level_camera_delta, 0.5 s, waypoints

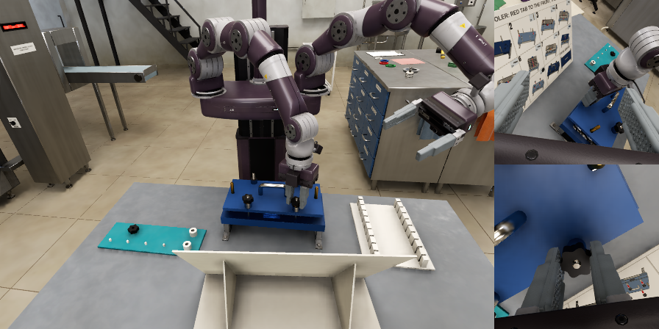R 117 504 618, 0 100 0, 85 0 -53, 30. L 328 278 541, -89 40 -21, -34 -29 90, 94. Base. Camera 651, -2 52 85, 100 4 0

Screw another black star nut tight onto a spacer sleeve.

R501499500499635499470 L500500500
